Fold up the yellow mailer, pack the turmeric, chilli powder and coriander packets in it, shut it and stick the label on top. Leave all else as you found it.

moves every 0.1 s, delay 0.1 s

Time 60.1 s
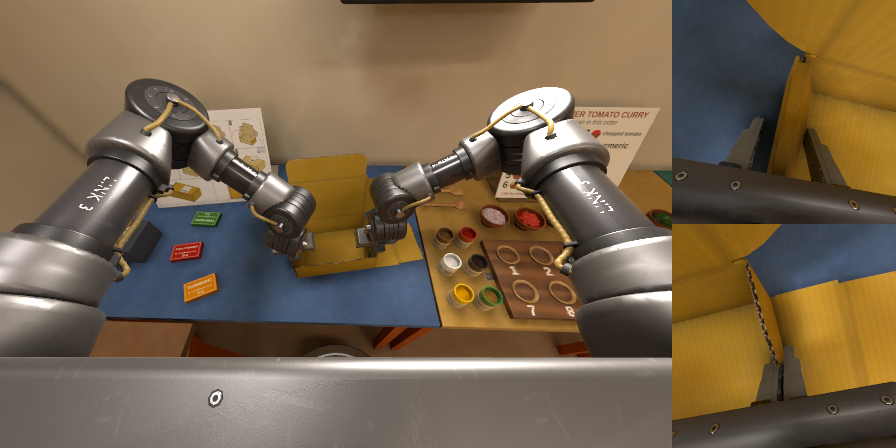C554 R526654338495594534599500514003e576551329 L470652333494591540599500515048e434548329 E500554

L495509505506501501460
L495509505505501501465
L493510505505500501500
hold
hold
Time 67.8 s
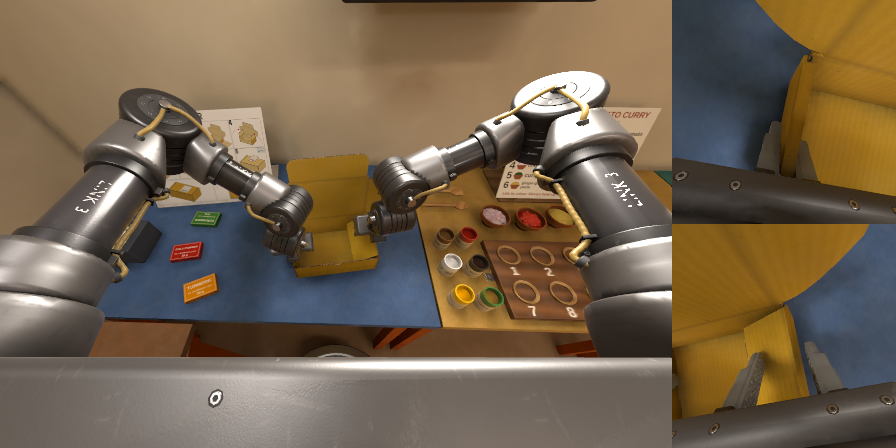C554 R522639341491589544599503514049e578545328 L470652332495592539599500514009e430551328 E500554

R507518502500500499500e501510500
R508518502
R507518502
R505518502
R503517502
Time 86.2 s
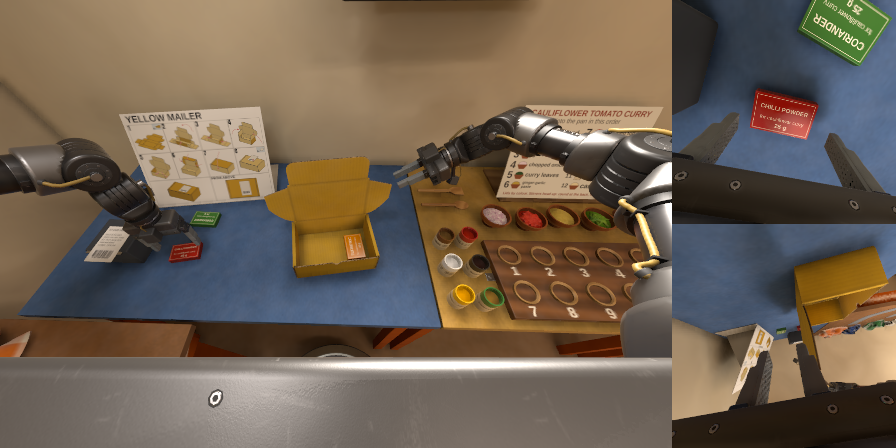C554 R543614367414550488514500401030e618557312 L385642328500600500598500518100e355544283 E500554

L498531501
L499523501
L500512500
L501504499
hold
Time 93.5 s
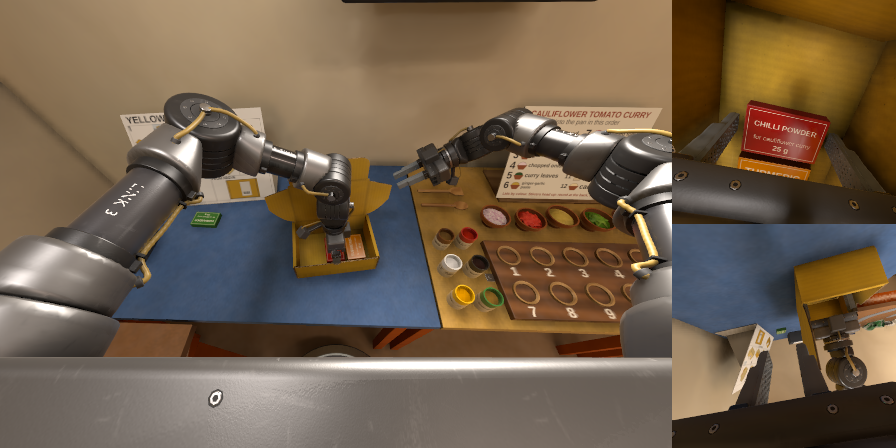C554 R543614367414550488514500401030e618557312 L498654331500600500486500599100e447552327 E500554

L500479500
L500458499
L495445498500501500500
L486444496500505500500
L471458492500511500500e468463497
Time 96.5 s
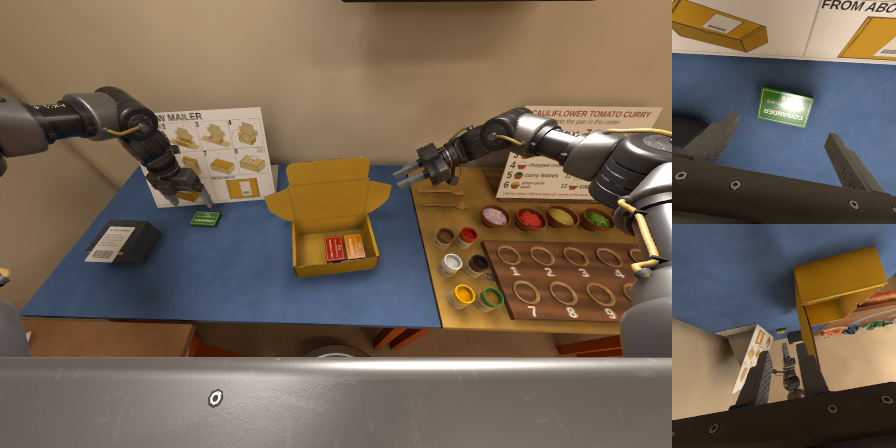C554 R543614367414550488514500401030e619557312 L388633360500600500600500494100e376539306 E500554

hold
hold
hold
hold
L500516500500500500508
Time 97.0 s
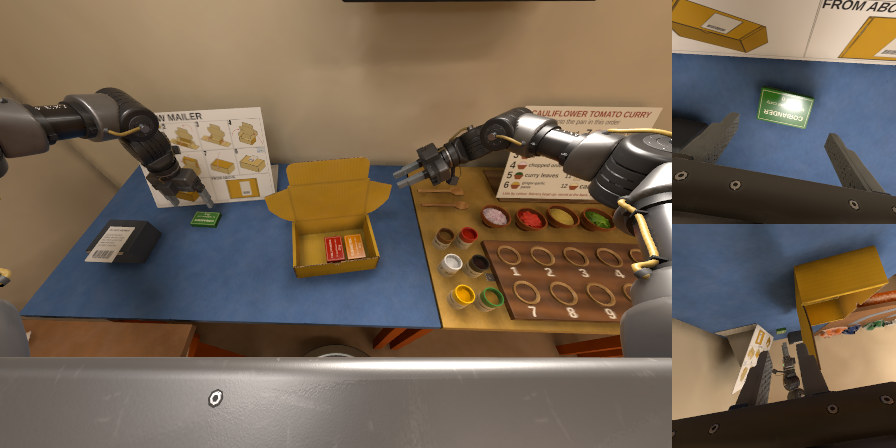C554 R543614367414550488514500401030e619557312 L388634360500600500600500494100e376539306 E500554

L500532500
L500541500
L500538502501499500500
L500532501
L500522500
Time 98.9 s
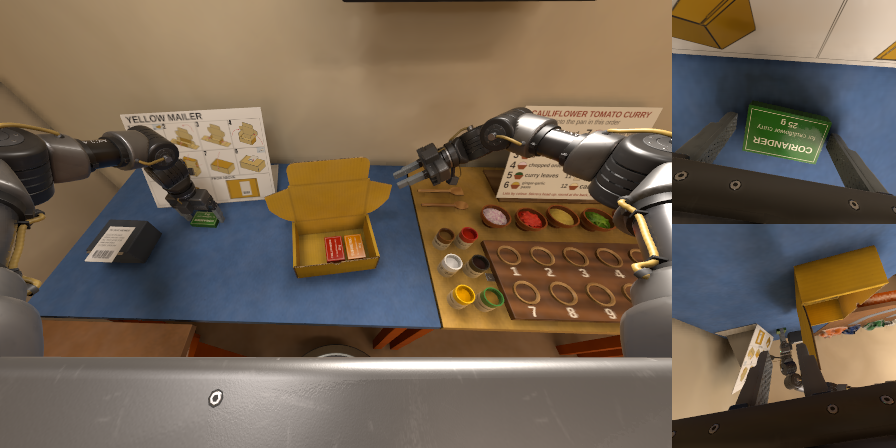C554 R543614367414550488514500401030e619557312 L388654361500600500600500495097e378552309 E500554

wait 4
L500500500500500500490
L500499500
L500495499
L500488499
L500468500
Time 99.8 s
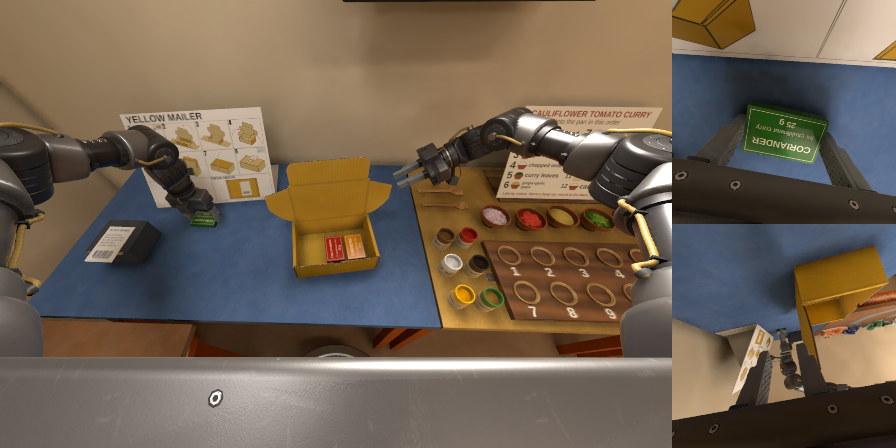C554 R543614367414550488514500401030e619557312 L388653360500600500600500494082e378551308 E500554

L502449499
L511442494499499500500
L521449487499495500500
L533468480499484500500e495480493
L542486474499473500500e497491496
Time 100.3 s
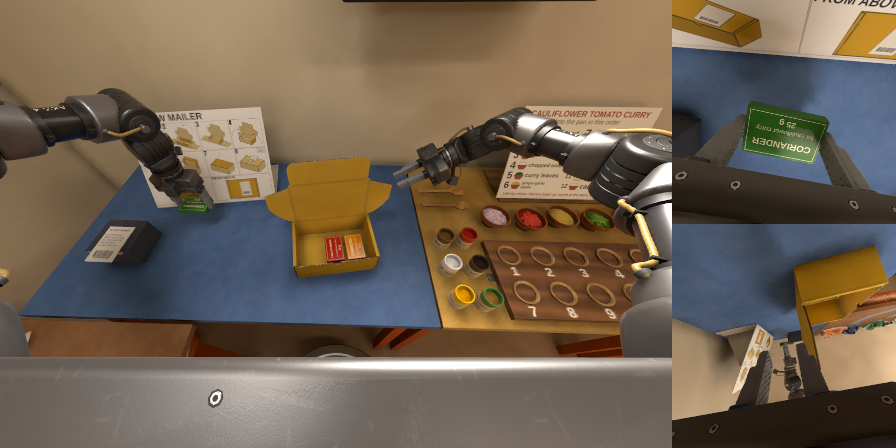C554 R543614367414550488514500401030e619557312 L392631358500600501600500497082e374538305 E500554

L549496469499468500500e500499500
L553497467500468500500e505500504
L556497466500469500500e512494509
L556497466499471499500e518492513
L556497466499471499500e522496516
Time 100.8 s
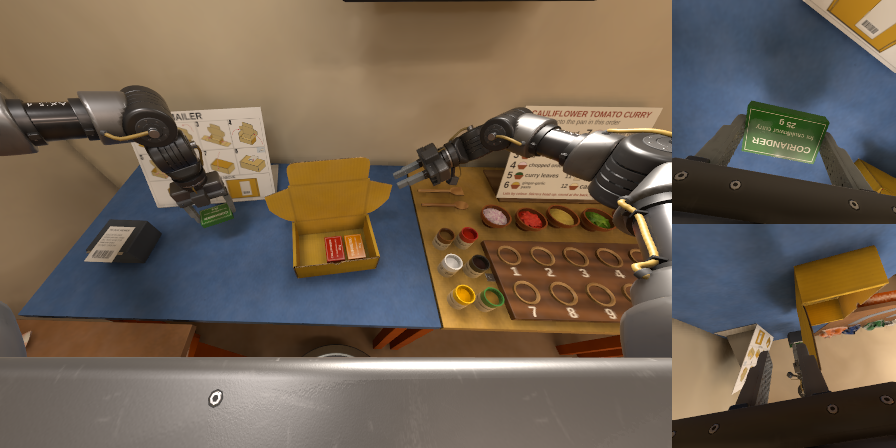C554 R543614367414550488514500401030e619557312 L417627343499600501588500548082e376535305 E500554

L555497467499470499500e527497518
L554498467499468499500e535490520
L552498470500467500500e539489521
L552499476500467500500e544495522
L553501483499469500500e547502522
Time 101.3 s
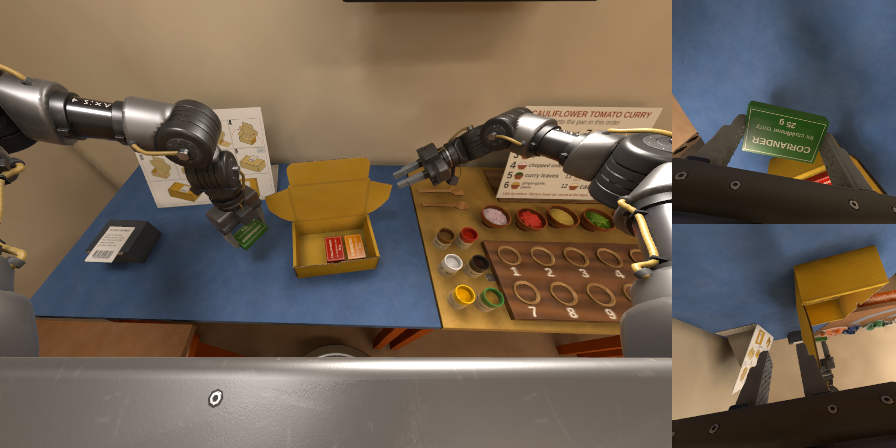C554 R543614367414550488514500401030e619557312 L445625327500600501550500587082e391531315 E500554

L556504495499472499500e553504520
L560507505500475499500
L561509514500474500500
L557509518500474500500
L536507513500483499500
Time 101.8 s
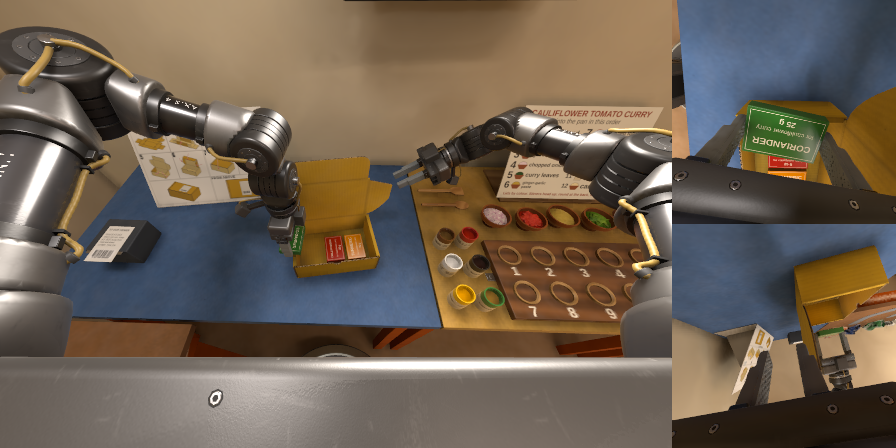C554 R543614367414550488514500401030e619557312 L474628326499600500502500600082e419533325 E500554

L513503505501493499500
hold
hold
hold
L500519501
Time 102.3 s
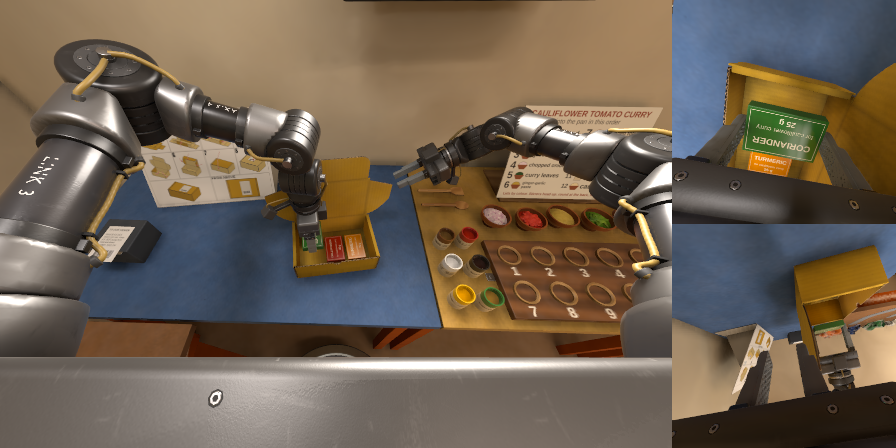C554 R543614367414550488514500401030e619557312 L483630329500600500486500599082e428536327 E500554

L500538501
L499548500e506533503
L499545500
L499536500
L500525499
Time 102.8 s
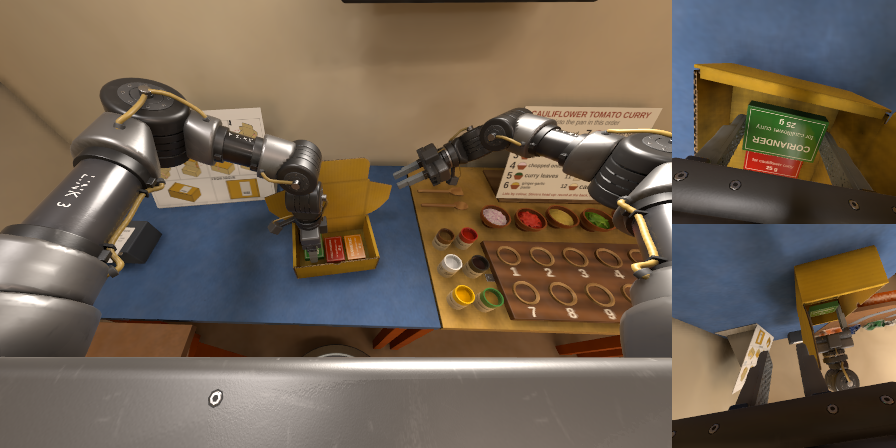C554 R543615367414550488514500401030e619557311 L483647329500600500486500599082e430549327 E500554

L500511500
hold
L500502500
hold
hold
R500500500500500500538 L500502500500500501518
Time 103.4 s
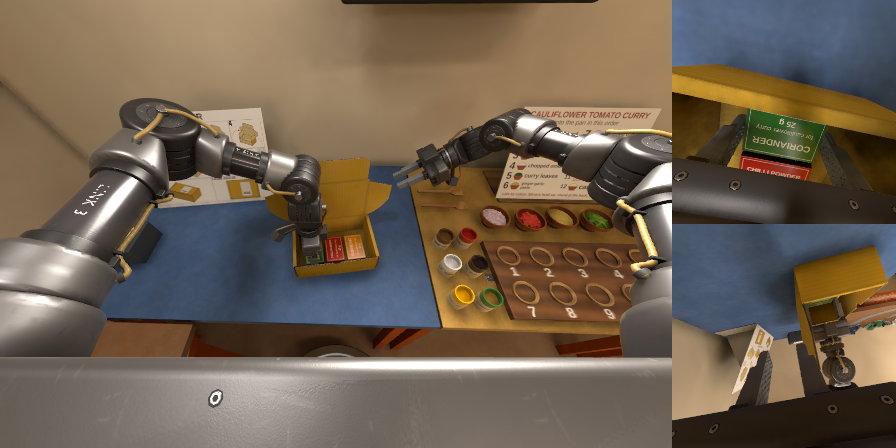C554 R543615367414550488514500401030e618557312 L483654329501600500486500599082e430554327 E500554

hold
hold
hold
hold
hold
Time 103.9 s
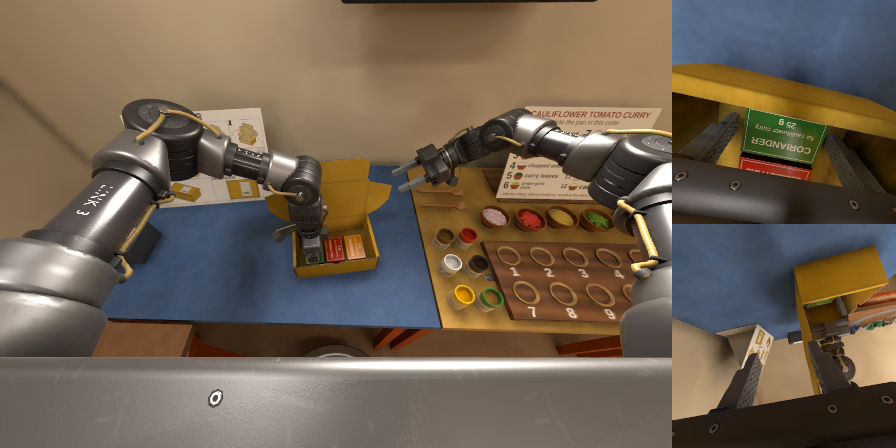C554 R543615367414550488514500401063e618557312 L483654329500600500486500599100e430554327 E500554

hold
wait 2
R500500500
L500497500
L500494500
L500480500
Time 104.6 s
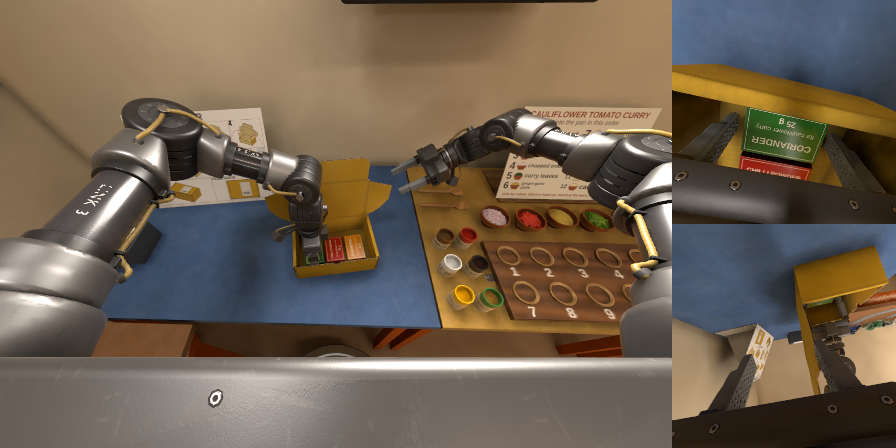C554 R543615367414550488514500401068e618557312 L483653329500600500486500599100e430554327 E500554

L500458500
L496443499500500498500e483457498
L487444496500500495500e468459494
L475455493501500488500e439472487
L461473490502500479500
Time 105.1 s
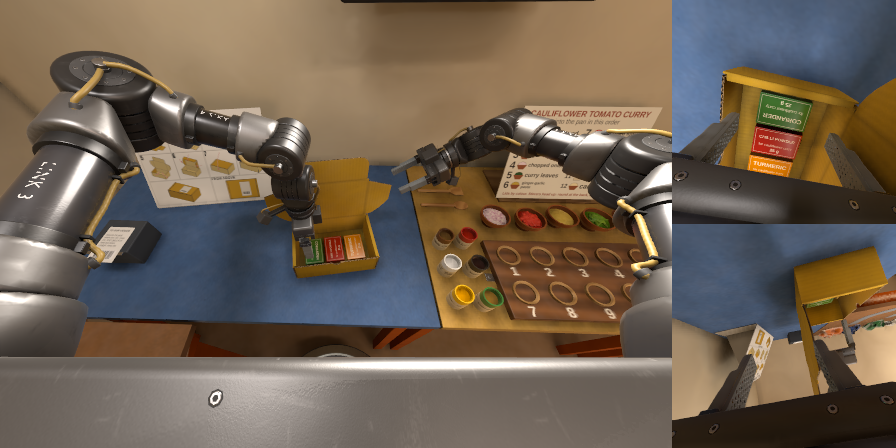C554 R543614367414550488514500401068e618557312 L479631328505600501486500599100e423539326 E500554

L450484488503500472500
L447488487503500471500
L449487492504500470500
L455485505504500468500
L461484524504499468500e439523429
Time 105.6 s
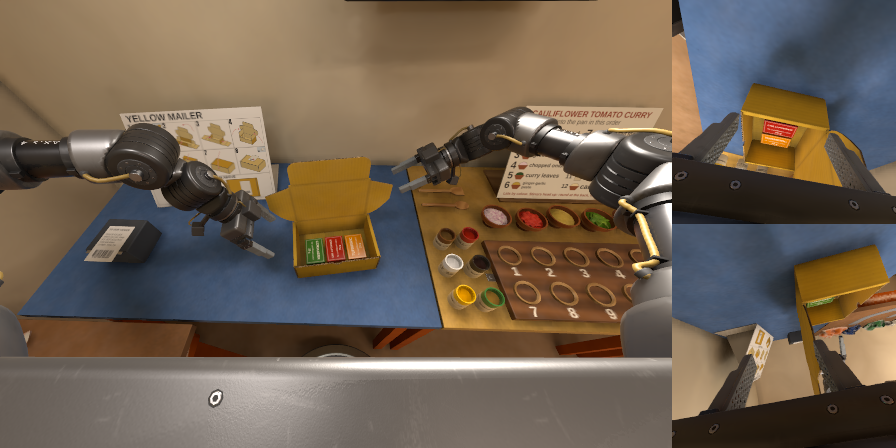C554 R543614367414550488514500401068e619557312 L456621324551586507487500599100e371545301 E500554

L474485545504499472500
L486487559503500476500
L494489564503500479500
L496490555503500483500
L498494530502499490500
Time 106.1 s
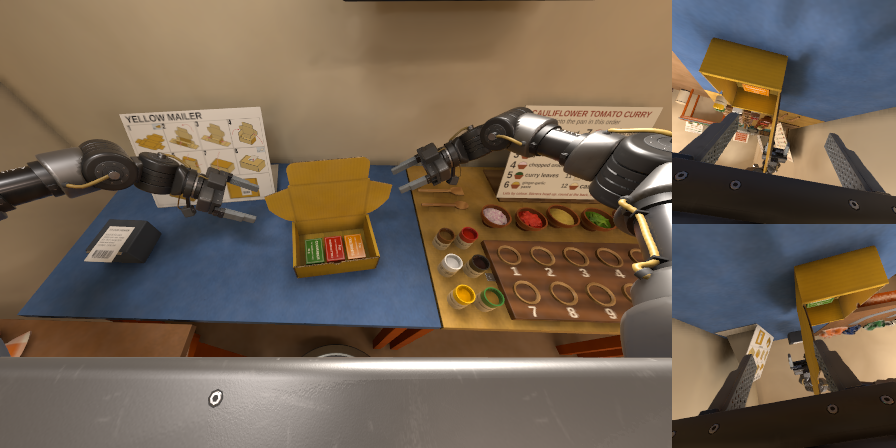C554 R543614367414550488514500401068e619557311 L446614348583555511487500599100e357555285 E500554

hold
L500500499
L500500500500500500500
hold
hold
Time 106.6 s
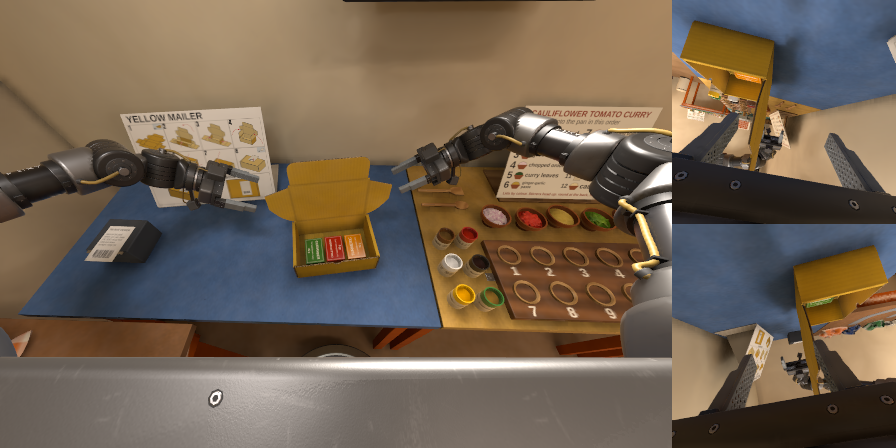C554 R543614367414550488514500401068e619557312 L445613354586550512486500599100e359557288 E500554

hold
hold
R500499499
R501499499 L501500499
R501499499
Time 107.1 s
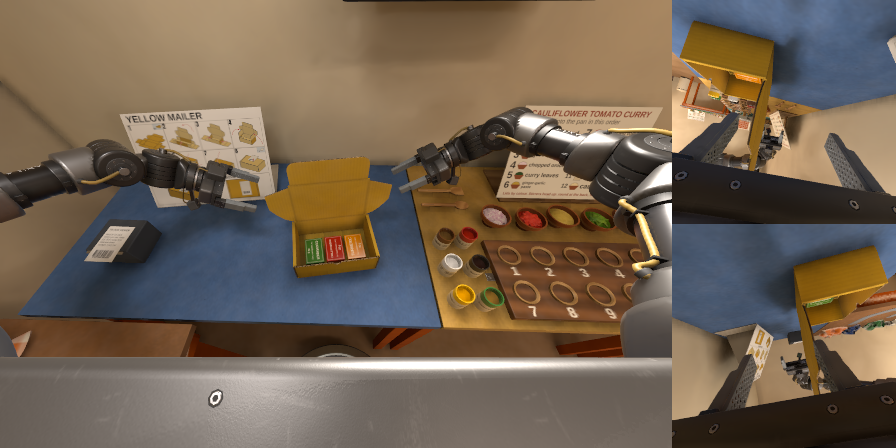C554 R543614367414550488514500401068e619557312 L445613353586550512486500599100e359557288 E500554

hold
hold
R496499500 L503500500500500500468
R494499500 L506500501
R495500500
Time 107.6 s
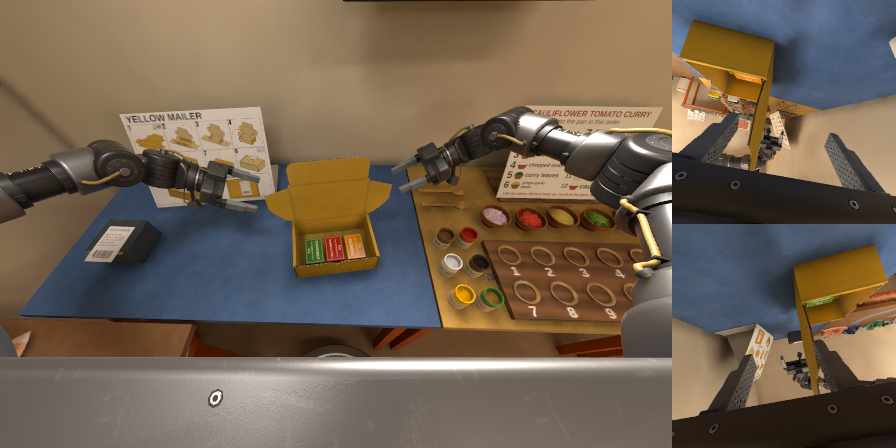C554 R543613367414550488514500401068e619557312 L446613353586550512486500599100e359558288 E500554

R497500500501500500500 L503499500
R495500500 L504499500
R493500499 L508499501
R490500498 L510500501
R490500499 L510500501
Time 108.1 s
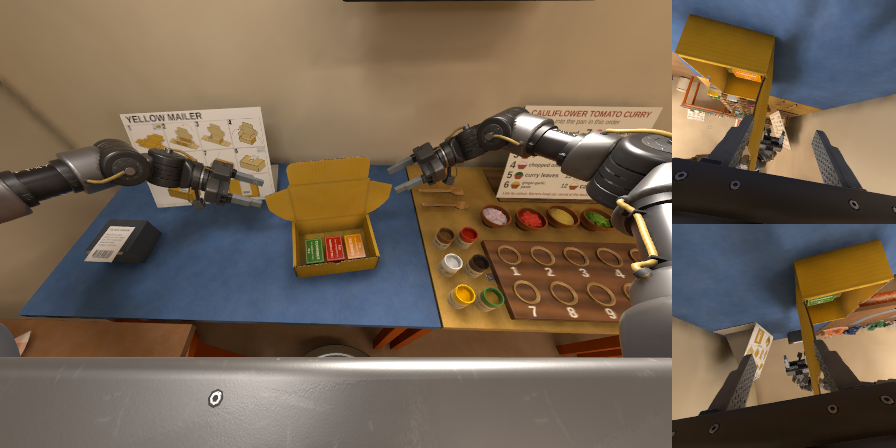C554 R540613367414550488514501401068e618557312 L449613354586550512487500599068e360558290 E500554

R492500499 L509500501
R494500499 L507500501
R495500499
R495500499 L505499500
R496499497 L505499498e500497499
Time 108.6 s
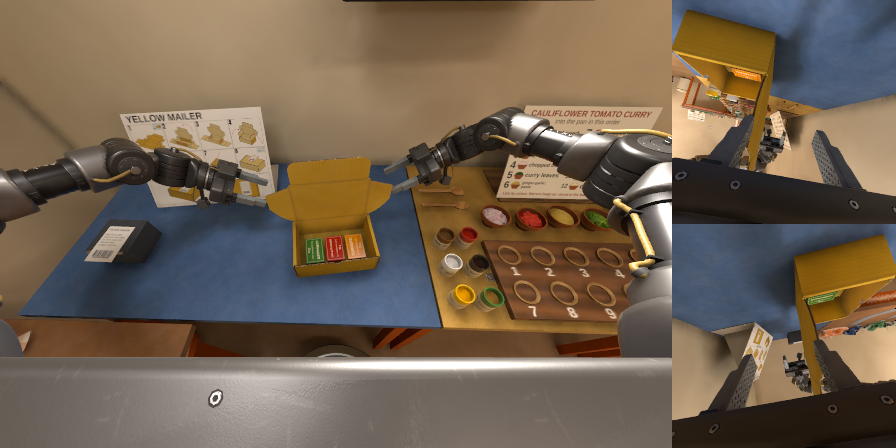C554 R537614366414550488514500401068e617558312 L451613354586550511487500599068e361558291 E500554

R496499494 L505499495
R496499491 L505499492
R496499490 L506500490
R499500488 L504500488
R499500485 L504499486
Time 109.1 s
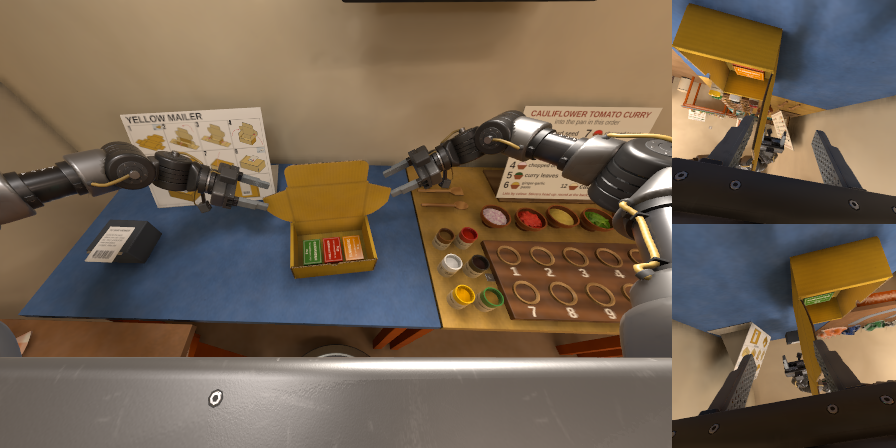C554 R536614363414550488514501401068e619558311 L453614351586550511487500599068e361558290 E500554

R496499480 L508499482
R492499476 L514499479
R487499475 L520499480
R482499477500499500500e505502497 L524499483
R477500483500495500500 L526500489500505500500
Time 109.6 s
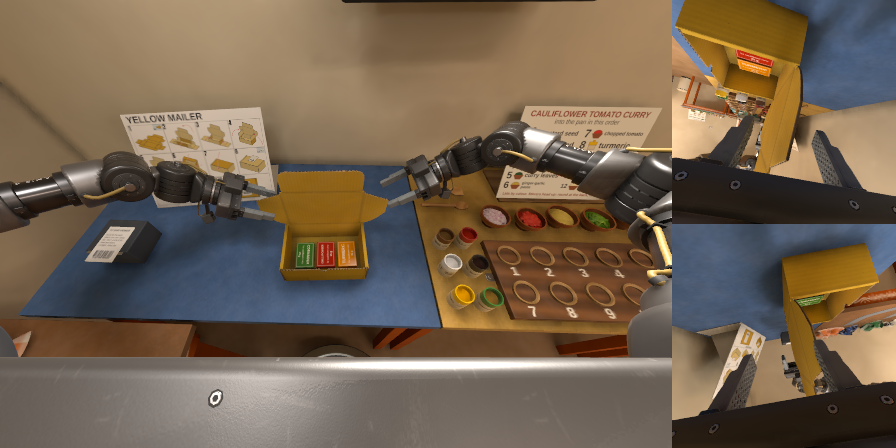C554 R532613352414550488514501401068e626561306 L460613342586550512486500599068e359559288 E500554

R474500488500489500500 L527501494500511500500
R473502492499478500500 L527501500500522500500e531494536
R472501496500472500500 L527503500499529500500e541490544
R479501501500480500500 L521506501499522499500
R491502502
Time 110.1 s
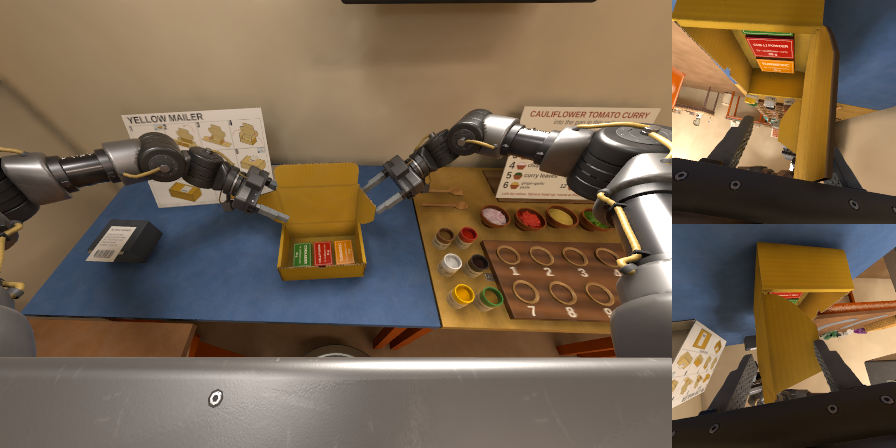C554 R521613347423550461545500411068e611556317 L472612341585551486517499599068e370557301 E500554

hold
L503502496
hold
hold
R503501505500502500500 L497505502498499498500
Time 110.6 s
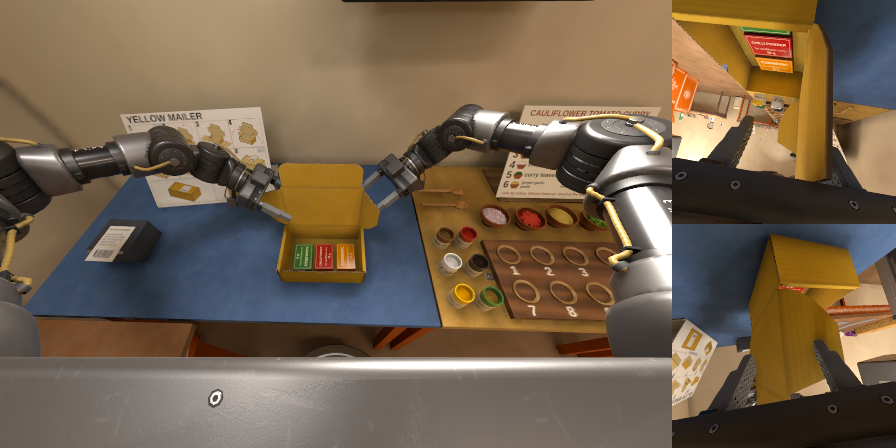C554 R520613347424550459547500412068e606554320 L473612340584552483520499598068e373556305 E500554

R520500513500511500500 L478504505498490498500
R540500521500521500500 L456504508498480498500
R552500524500523500500 L443502509499477498500
R552499524500519500500 L443500510500480499500e465500457
R536500529500512500500 L457500519500487499500e483497479
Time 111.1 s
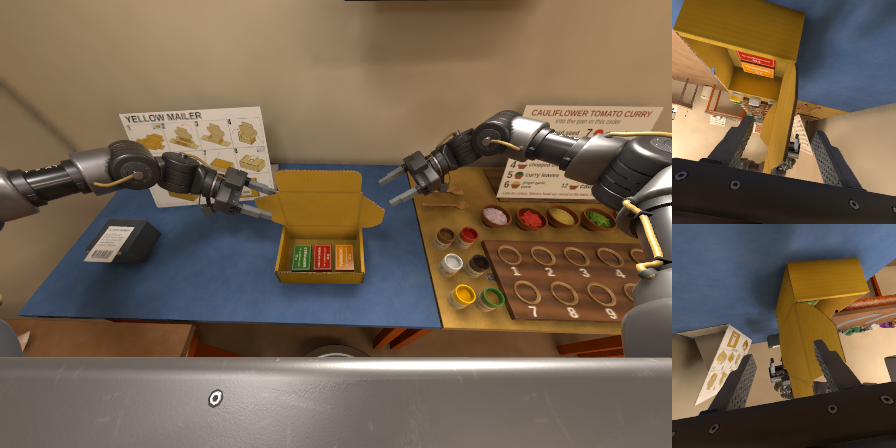C554 R536613355416550480523500403068e620557311 L456613343586550504496500600068e361558292 E500554

R519502534500507500500 L472502528500493499500
R505503526 L487503524
R500502512
hold
hold
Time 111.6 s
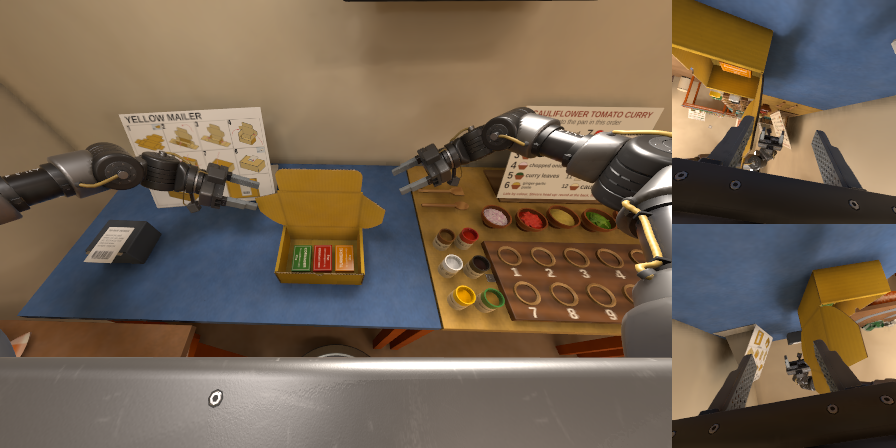C554 R543614365414550487514500401068e620557310 L446614351586550512487500599068e358557286 E500554

hold
hold
hold
R500501501 L499501502
R500501501
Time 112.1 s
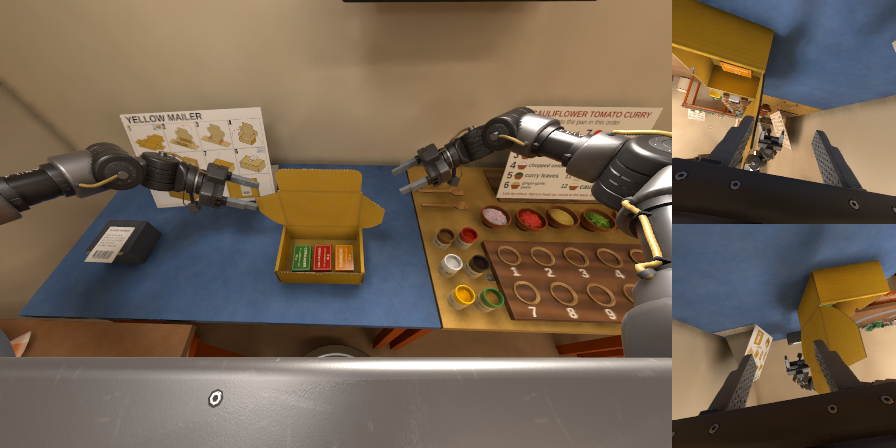C554 R543614366414550488514500401068e620557310 L446614352586550512486500599068e358557287 E500554

L500501501
hold
R500501500
hold
R499500496500501500500 L500499500500501500500
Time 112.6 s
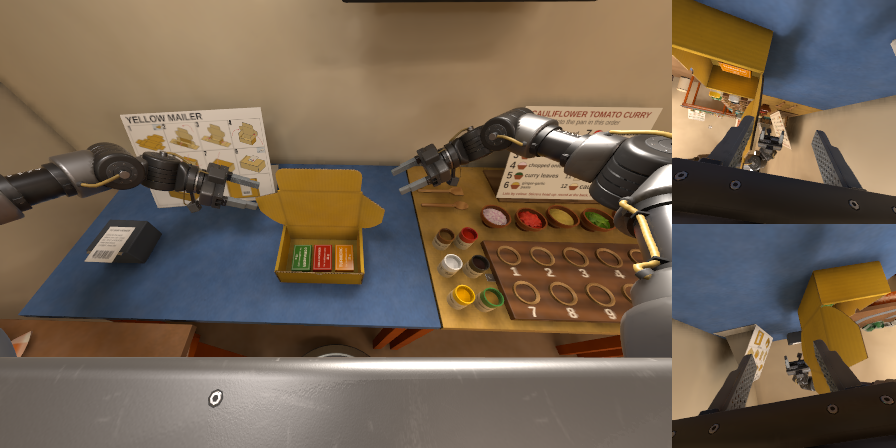C554 R543614366414550488514500401068e619557311 L446614352586550512487500599068e358558287 E500554

R491500479500505500500 L498500504500509500500
R483500460500508500500e537514467 L496500507500516500500
R480499451501511501500e540514462 L497499506500512500500
R480498452500511501500e531513467 L500499502500505501500
R482497468500507501500e516511480 L504500499
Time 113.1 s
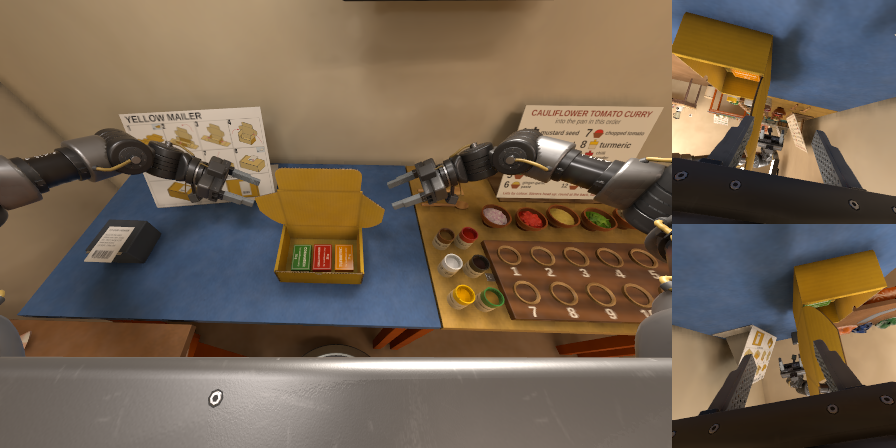C554 R536615350414550498502500400068e631562300 L444614354587550499502500600068e363556294 E500554

R486498487 L507500499500500500500
R491499499 L509501501
L509501501
hold
L504499498
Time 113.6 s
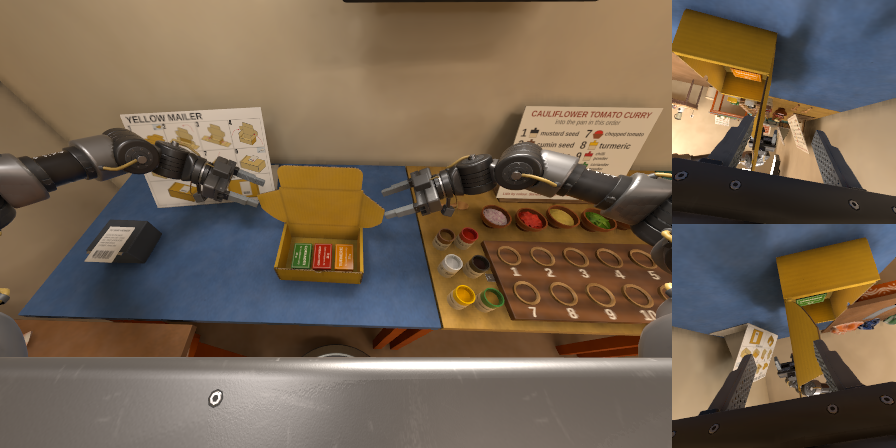C554 R532614345413550502498500400068e635565296 L448614354587550498502500600068e365556295 E500554

R499500498 L501500497
R498500497 L499500495
R497500496 L499500493
R497500495 L500499491
R495500493 L501499487
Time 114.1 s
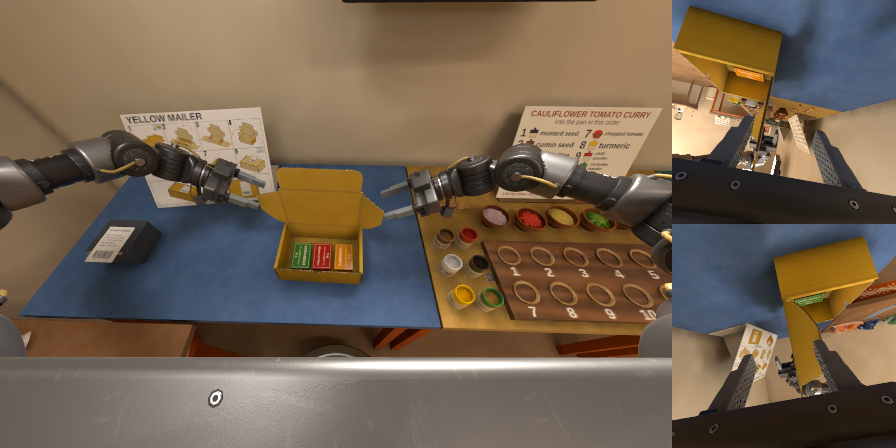C554 R531614344413550502498500400068e635565296 L448614352587550498502500600068e364556295 E500554

R493500491 L502499484
R490499489 L505500480
R487499488 L509500478
R484500488 L515499478
R482500490500499500500 L520499480500501500500
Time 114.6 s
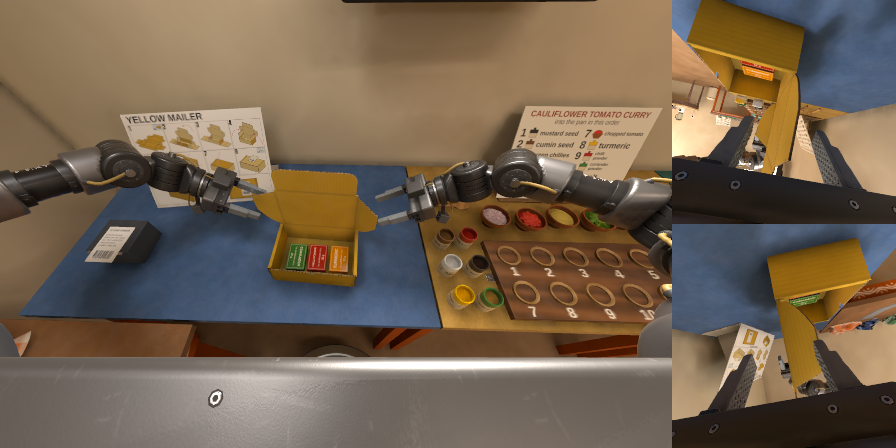C554 R526614339413550502498500400068e634566296 L451614343587550498502500600068e360557290 E500554

R481500493500495500500 L525500485500505500500e507498508
R479500496500489500500 L526500490500511500500
R477501499500479500500 L527500495500522500500
R476501500500472500500e456484540 L524501498499529500500
R484500502500479500500e466487528 L516501500499522500500
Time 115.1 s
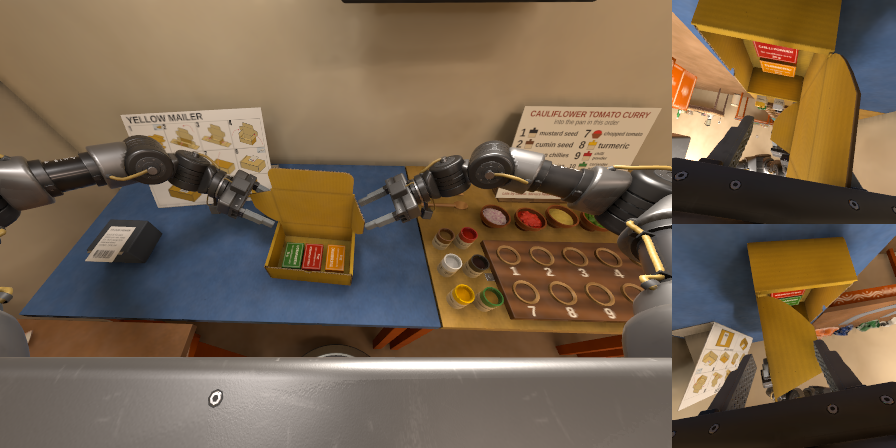C554 R515614336416550479525500403068e621565309 L465614337583550476528499596068e371555302 E500554

Re484493513
hold
hold
hold
hold
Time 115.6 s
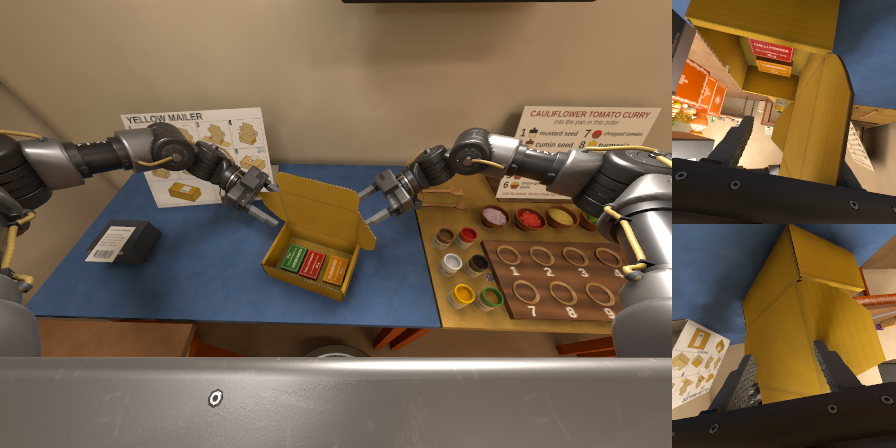C554 R513614336418550472533501405068e617563312 L466614337581550469536500593068e375554306 E500554

hold
hold
hold
R510499497500507500488 L502500512500498500460
R520500494500514500500 L503501524500497500460
